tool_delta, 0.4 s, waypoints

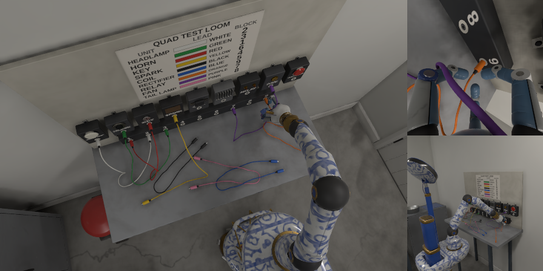R 299 1150 530, -23 68 70, 71 -37 60, 26, tips 0 -21 133, 18 10 133, -18 11 133. Base. Camera 1225, 0 95 32, 100 0 0

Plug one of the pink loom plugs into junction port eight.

R504503475500500500501t500500500i500500500m499501500 B500500500
